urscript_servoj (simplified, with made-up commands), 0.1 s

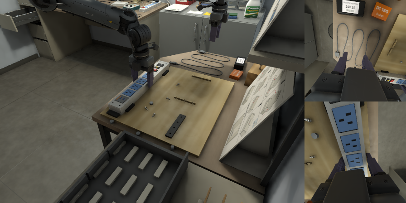R joints -37 2 -37 102 47 -62 78, 116 -83 41, 0 0 -100, -100 0 0, 67. L joints -21 -3 9 115 6 -93 -15, 302 298 143, 0 0 -100, 0 -100 0, 47. Torso joints 646. Base. Camera 546 -700 531, -41 66 -63, 86 51 -3
right: servoj([-0.6544, 0.0315, -0.6377, 1.7886, 0.8161, -1.0858, 1.3641])
right: rq_move(74)
left: servoj([-0.3713, -0.0536, 0.1503, 2.0038, 0.0975, -1.6296, -0.2558])
left: rq_move(127)
set_torso([0.646])
set_base([0.000, 0.000, 0.0000])

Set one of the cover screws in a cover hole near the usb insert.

right: servoj([-0.6539, 0.0360, -0.6448, 1.7967, 0.8288, -1.0913, 1.3581])
right: rq_move(53)
set_base([0.000, 0.000, -0.0001])
